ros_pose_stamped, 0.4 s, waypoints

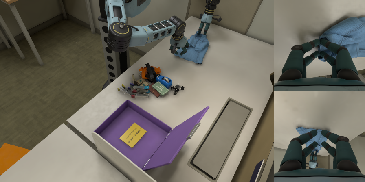R 401 -118 857, 11 40 -91, -99 -1 -12, 8, tips 19 -12 131, 19 12 131, -19 13 131, -19 -12 131. L 459 235 778, 0 -24 -97, 0 -97 24, 0, tips 19 9 129, 19 -6 128, -19 -7 128, -19 9 129. Base. Camera 586 -1025 1563, -29 57 -77, 89 45 0
right_pose: {position: {x: 0.4014, y: -0.1182, z: 0.8574}, orientation: {x: -0.702, y: 0.681, z: 0.102, w: 0.183}}
right_gripper: {position: 0.0083}
right_thumb: {thumb_x: 0.0186, thumb_y: -0.0124, thumb_z: 0.1309}
right_index: {index_x: 0.0186, index_y: 0.0121, index_z: 0.1310}
right_middle: {middle_x: -0.0186, middle_y: 0.0135, middle_z: 0.1309}
right_ring: {ring_x: -0.0186, ring_y: -0.0123, ring_z: 0.1308}
left_pose: {position: {x: 0.4587, y: 0.2355, z: 0.7777}, orientation: {x: 0.993, y: 0.000, z: 0.000, w: 0.122}}
left_gripper: {position: 0.0000}
left_thumb: {thumb_x: 0.0185, thumb_y: 0.0092, thumb_z: 0.1288}
left_index: {index_x: 0.0186, index_y: -0.0056, index_z: 0.1283}
left_middle: {middle_x: -0.0186, middle_y: -0.0069, middle_z: 0.1283}
left_ring: {ring_x: -0.0186, ring_y: 0.0086, ring_z: 0.1293}
base: {forward: 0.0000, left: 0.0000, turn_left: 0.000}

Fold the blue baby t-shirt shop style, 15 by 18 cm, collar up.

right_pose: {position: {x: 0.4358, y: -0.0554, z: 0.8274}, orientation: {x: -0.696, y: 0.686, z: 0.135, w: 0.165}}
right_gripper: {position: 0.0000}
right_thumb: {thumb_x: 0.0186, thumb_y: -0.0073, thumb_z: 0.1314}
right_index: {index_x: 0.0186, index_y: 0.0059, index_z: 0.1313}
right_middle: {middle_x: -0.0186, middle_y: 0.0095, middle_z: 0.1309}
right_ring: {ring_x: -0.0186, ring_y: -0.0072, ring_z: 0.1311}
left_pose: {position: {x: 0.4586, y: 0.2354, z: 0.7778}, orientation: {x: 0.993, y: 0.000, z: 0.000, w: 0.122}}
left_thumb: {thumb_x: 0.0185, thumb_y: -0.0066, thumb_z: 0.1203}
left_index: {index_x: 0.0186, index_y: 0.0175, index_z: 0.1136}
left_middle: {middle_x: -0.0186, middle_y: 0.0165, middle_z: 0.1134}
left_ring: {ring_x: -0.0186, ring_y: -0.0171, ring_z: 0.1134}
base: {forward: 0.0000, left: -0.0001, turn_left: 0.000}
